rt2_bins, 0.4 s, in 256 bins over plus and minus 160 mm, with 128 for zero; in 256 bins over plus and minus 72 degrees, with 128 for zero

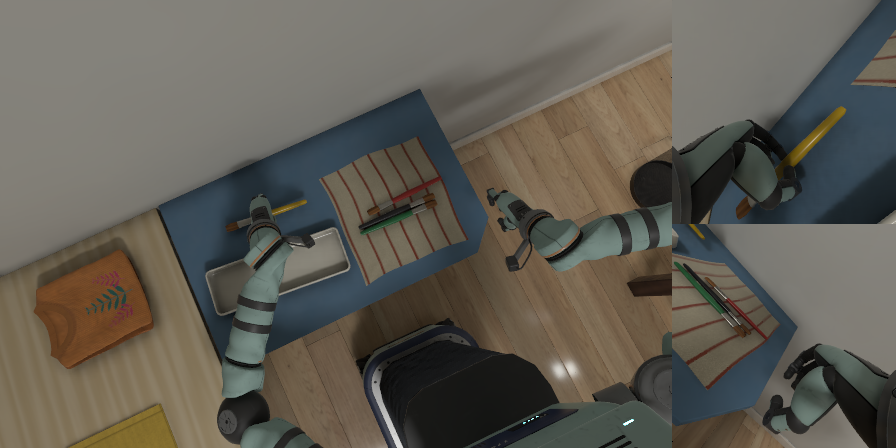R 467 -211 862, 5 0 -100, 100 0 5, 15, tips 14 20 90, 14 59 91, 5 36 62. L 671 233 816, 9 0 -100, -100 4 -9, 4, tips 15 -26 90, 16 -48 91, 6 -37 56. Base. Camera 425 177 1845, 16 -7 -99, -41 -91 0

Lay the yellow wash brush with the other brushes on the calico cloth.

0 128 128 128 128 128 128 206 128 128 128 128 128 128 128 128 128 106 80 151 128 129 130 255 128 127 128 128 128 128 128 128 126 128 128 128
